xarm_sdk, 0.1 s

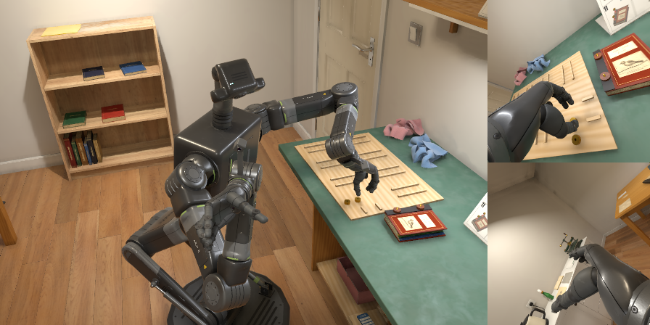R 381 -481 390, 78 -62 4, -62 -78 0, 96, tips 15 -12 123, 21 106 124, 4 106 125, -13 107 122, -28 104 102. L 470 203 70, 0 0 -100, -56 -83 0, 32, tips 15 -23 124, 24 -70 125, 6 -70 125, -10 -40 66, -21 -39 60. Base. Camera 758 -1066 955, -44 74 -51, 88 48 -6
right.set_servo_cartesian([380.8, -480.8, 390.2, 0.8, -87.8, 140.6])
right.set_gripper_position(850)
right.move_thumb(14.9, -12.0, 123.1)
right.move_index(21.1, 105.7, 124.2)
right.move_middle(3.9, 106.2, 125.3)
right.move_ring(-12.6, 106.7, 121.6)
right.move_little(-28.1, 104.4, 102.2)
left.set_servo_cartesian([470.4, 203.4, 69.7, -179.9, -0.1, -34.1])
left.set_gripper_position(283)
left.move_thumb(14.8, -23.4, 124.3)
left.move_index(23.9, -70.4, 125.3)
left.move_middle(6.2, -70.3, 125.3)
left.move_ring(-10.0, -40.4, 65.9)
left.move_little(-21.4, -38.9, 59.5)
base.move(0.0, 0.0, 0.0)

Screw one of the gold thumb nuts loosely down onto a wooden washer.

right.set_servo_cartesian([381.0, -480.6, 390.4, 0.5, -87.8, 140.8])
left.set_servo_cartesian([460.3, 206.1, 65.5, -179.8, 0.0, -24.6])
left.set_gripper_position(286)
left.move_thumb(14.9, -23.2, 124.3)
left.move_index(23.9, -70.6, 125.4)
left.move_middle(6.2, -70.5, 125.4)
left.move_ring(-9.9, -40.4, 65.8)
left.move_little(-21.0, -39.0, 59.2)
